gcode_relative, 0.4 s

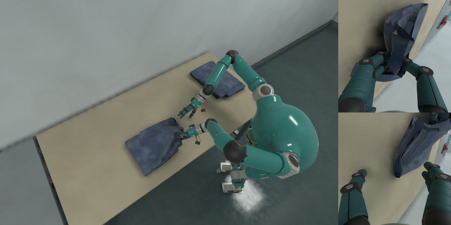R 558 -153 74, 55 46 -70, 55 44 71, 126, tips 0 -72 146, 12 71 147, -12 70 147. L 608 33 101, 78 11 -62, 53 42 74, 4, tips 0 13 145, 12 -7 145, -12 -8 146. Base. Camera 659 579 1195, 1 -56 -83, -100 -6 3

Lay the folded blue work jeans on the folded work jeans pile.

T1 G91 G1 X9.3 Y29.4 Z3.1 A1.6 B-1.6 C0.0 S124.9
T1 M100 (thumb) 0.0 1.3 0.0
T2 G91 G1 X0.0 Y0.0 Z0.0 A0.0 B0.0 C0.0 S0.0
